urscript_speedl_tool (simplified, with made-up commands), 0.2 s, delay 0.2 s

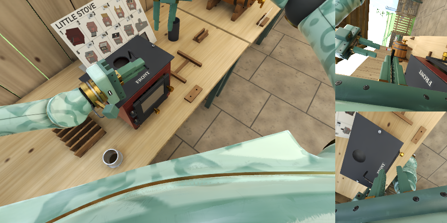R -11 270 388, -11 99 0, 99 11 7, 24. L -74 322 298, 76 -1 65, 1 100 0, 4. Base. Head -14 64. Camera 658, 0 90 44, 100 0 0

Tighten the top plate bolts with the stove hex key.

right: speedl(in_tool([-0.005, -0.174, 0.030, -0.20, -0.08, -1.07]), a=5)
right: rq_move(198)
left: speedl(in_tool([0.000, 0.000, 0.000, 0.00, 0.00, 0.00]), a=5)
left: rq_move(255)
set_base([0.000, 0.000, 0.00])
set_head([0.00, 0.00])
